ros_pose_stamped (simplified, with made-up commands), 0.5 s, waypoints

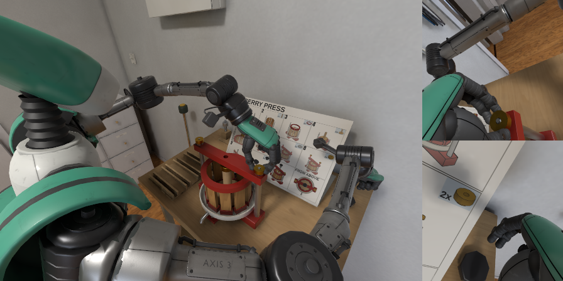R 708 -387 72, 0 0 -100, 98 -19 0, 60, tips 15 9 124, 24 84 125, 7 84 126, -10 41 66, -22 39 59. L 452 -226 234, 0 0 -100, -38 93 0, 18, tips 20 -27 124, 22 -64 126, 5 -56 124, -10 -42 56, -22 -42 51. Base. Camera 129 -459 580, 50 68 -54, 76 -64 -10
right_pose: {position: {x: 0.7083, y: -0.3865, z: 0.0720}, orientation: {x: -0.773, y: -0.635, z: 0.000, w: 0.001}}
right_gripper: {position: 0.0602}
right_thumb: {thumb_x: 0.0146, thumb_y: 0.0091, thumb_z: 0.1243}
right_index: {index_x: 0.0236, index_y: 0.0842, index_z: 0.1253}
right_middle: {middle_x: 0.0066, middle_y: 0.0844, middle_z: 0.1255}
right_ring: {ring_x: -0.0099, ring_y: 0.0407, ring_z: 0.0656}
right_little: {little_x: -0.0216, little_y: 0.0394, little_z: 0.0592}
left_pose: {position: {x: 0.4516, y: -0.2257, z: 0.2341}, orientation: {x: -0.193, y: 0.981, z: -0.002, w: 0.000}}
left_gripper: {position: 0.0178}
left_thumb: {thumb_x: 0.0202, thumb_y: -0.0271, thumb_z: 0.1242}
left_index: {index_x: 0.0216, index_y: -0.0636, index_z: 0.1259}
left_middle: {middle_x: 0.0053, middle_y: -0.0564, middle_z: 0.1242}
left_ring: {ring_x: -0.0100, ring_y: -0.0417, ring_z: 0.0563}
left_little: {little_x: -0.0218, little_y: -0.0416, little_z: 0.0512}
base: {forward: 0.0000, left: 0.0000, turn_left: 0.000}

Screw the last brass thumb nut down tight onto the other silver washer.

right_pose: {position: {x: 0.7077, y: -0.3870, z: 0.0723}, orientation: {x: -0.773, y: -0.634, z: -0.001, w: 0.001}}
right_gripper: {position: 0.0605}
right_thumb: {thumb_x: 0.0147, thumb_y: 0.0089, thumb_z: 0.1243}
right_index: {index_x: 0.0236, index_y: 0.0835, index_z: 0.1252}
right_middle: {middle_x: 0.0066, middle_y: 0.0839, middle_z: 0.1255}
right_ring: {ring_x: -0.0099, ring_y: 0.0407, ring_z: 0.0658}
right_little: {little_x: -0.0214, little_y: 0.0395, little_z: 0.0592}
left_pose: {position: {x: 0.4511, y: -0.2252, z: 0.2347}, orientation: {x: -0.234, y: 0.972, z: 0.001, w: 0.003}}
left_gripper: {position: 0.0043}
left_thumb: {thumb_x: 0.0180, thumb_y: -0.0311, thumb_z: 0.1233}
left_index: {index_x: 0.0216, index_y: -0.0606, index_z: 0.1249}
left_middle: {middle_x: 0.0051, middle_y: -0.0555, middle_z: 0.1232}
left_ring: {ring_x: -0.0101, ring_y: -0.0428, ring_z: 0.0558}
left_little: {little_x: -0.0214, little_y: -0.0416, little_z: 0.0510}
base: {forward: 0.0001, left: 0.0003, turn_left: 0.001}
